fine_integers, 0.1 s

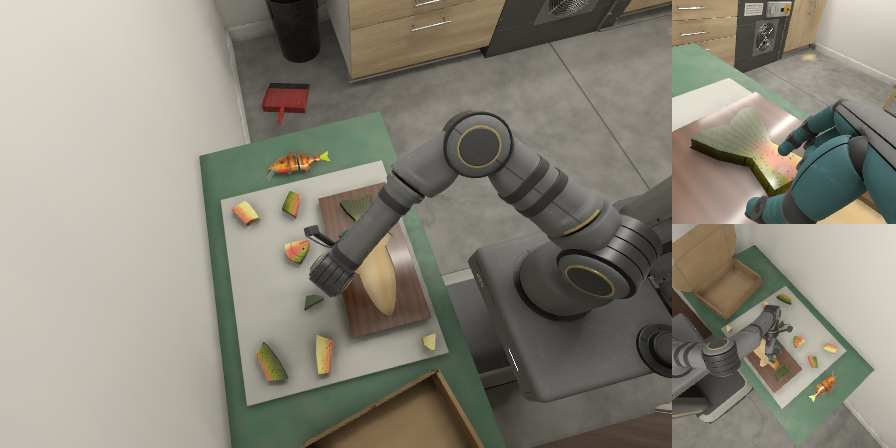R 391 -233 66, 13 -50 -86, -96 -27 1, 28, tips 13 11 104, 13 67 105, 5 37 60. Base. Camera 455 74 838, -3 -39 -92, -97 24 -7
39078,-23335,6625,21872,-16565,6028,2833,1273,1089,10413,1286,6713,10521,535,3651,6012,0,0,0

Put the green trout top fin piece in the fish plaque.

42025,-20204,7036,24751,-12664,7283,2798,1236,1072,10410,1286,6688,10521,535,3649,6174,20,6,2
